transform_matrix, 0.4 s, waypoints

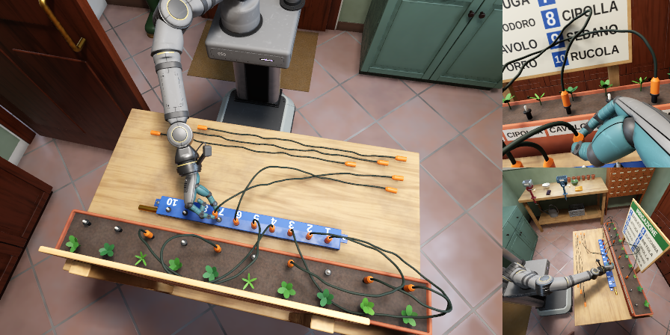R 727 76 99, 29 77 -57, 94 -34 3, 2, tips 12 30 104, 13 50 105, 6 38 52. Base. Camera 930 255 892, -40 -12 -91, -21 98 -4
matrix: 0.172 0.941 0.292 0.727 0.548 -0.338 0.765 0.076 0.819 0.028 -0.573 0.099; gripper: 0.002; thumb: 0.012 0.030 0.104; index: 0.013 0.050 0.105; middle: 0.006 0.038 0.052
base: 0.000 0.000 0.000

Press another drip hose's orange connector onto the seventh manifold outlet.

matrix: 0.173 0.941 0.292 0.727 0.546 -0.338 0.767 0.077 0.820 0.027 -0.572 0.097; gripper: 0.000; thumb: 0.014 0.039 0.101; index: 0.014 0.041 0.102
